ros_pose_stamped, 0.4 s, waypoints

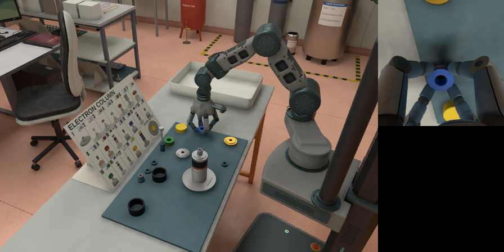R 527 5 38, 0 0 -100, 64 76 0, 38, tips 0 -29 157, 29 0 157, 0 28 157, -28 0 157. Camera -106 949 890, 48 -64 -59, -80 -60 0
pose: {position: {x: 0.5270, y: 0.0052, z: 0.0380}, orientation: {x: -0.343, y: -0.939, z: -0.001, w: 0.001}}
gripper: {position: 0.0383}
thumb: {thumb_x: 0.0000, thumb_y: -0.0292, thumb_z: 0.1565}
index: {index_x: 0.0289, index_y: 0.0000, index_z: 0.1565}
middle: {middle_x: 0.0000, middle_y: 0.0281, middle_z: 0.1568}
ring: {ring_x: -0.0283, ring_y: 0.0000, ring_z: 0.1570}

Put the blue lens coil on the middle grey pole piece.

pose: {position: {x: 0.4661, y: 0.1002, z: 0.1293}, orientation: {x: -0.343, y: -0.939, z: -0.001, w: 0.001}}
gripper: {position: 0.0233}
thumb: {thumb_x: 0.0000, thumb_y: -0.0191, thumb_z: 0.1527}
index: {index_x: 0.0118, index_y: 0.0000, index_z: 0.1496}
middle: {middle_x: 0.0000, middle_y: 0.0116, middle_z: 0.1500}
ring: {ring_x: -0.0109, ring_y: 0.0000, ring_z: 0.1493}
